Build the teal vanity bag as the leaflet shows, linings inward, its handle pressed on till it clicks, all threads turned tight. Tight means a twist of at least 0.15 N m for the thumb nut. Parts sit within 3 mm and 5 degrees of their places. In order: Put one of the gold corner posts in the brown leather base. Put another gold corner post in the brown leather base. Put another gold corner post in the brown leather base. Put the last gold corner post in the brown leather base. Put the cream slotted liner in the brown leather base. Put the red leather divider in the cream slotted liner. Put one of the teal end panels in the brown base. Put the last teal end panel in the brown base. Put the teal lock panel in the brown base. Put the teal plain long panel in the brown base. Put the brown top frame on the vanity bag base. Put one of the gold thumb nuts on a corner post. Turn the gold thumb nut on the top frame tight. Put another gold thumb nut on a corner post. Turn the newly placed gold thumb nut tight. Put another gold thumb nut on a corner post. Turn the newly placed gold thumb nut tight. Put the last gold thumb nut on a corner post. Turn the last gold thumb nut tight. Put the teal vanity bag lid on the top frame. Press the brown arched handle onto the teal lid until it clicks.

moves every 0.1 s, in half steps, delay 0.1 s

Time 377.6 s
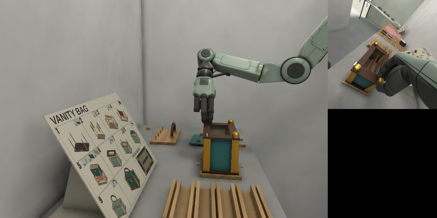C510 R541555491500600500476500403015t519536649i531570650m508570650r487548580e622509490

Rt502518495i499491497m499495497r500500496
R500500500500506500500t502518495i498491497m499493497
R500500500500538500500i498490497r500500496
R500498500500570500500m500493497
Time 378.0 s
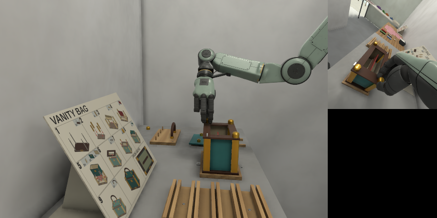C510 R541555491501600500464501407011t519540648i531569650m508570649r487548575e626511489

R500498498500582500500r500500497
R500500500500584502500r500501497
R500500500500580502500
R500498500502574500500r500501497
